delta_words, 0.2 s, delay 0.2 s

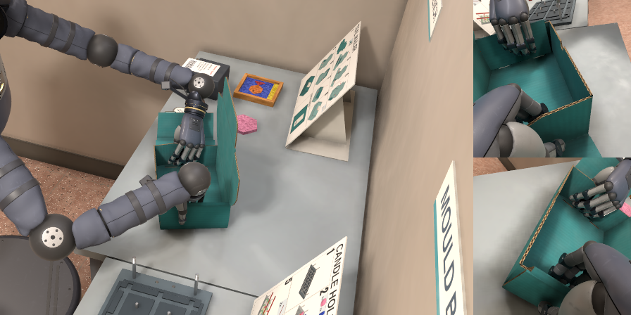R -22 1040 1062, 1 100 -7, -10 7 99, 18, tips 15 34 122, 21 65 125, 4 67 124, -12 67 121, -27 65 109. L -64 1053 1299, -38 91 -15, -23 6 97, 0, tips 15 -39 124, 21 -53 125, 5 -52 125, -12 -51 120, -27 -66 109. Base. Camera 1838, 7 62 78, 99 -11 0

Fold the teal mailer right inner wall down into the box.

R right 1 down 1 tipaway 3 tipleft 1 close 18t503526489i499482494m500491497r500495499l500498500 L left 1 down 8 away 2 ccw 1 tipleft 2t499485495i500504499m500508495r500502499l500500500 B500500500
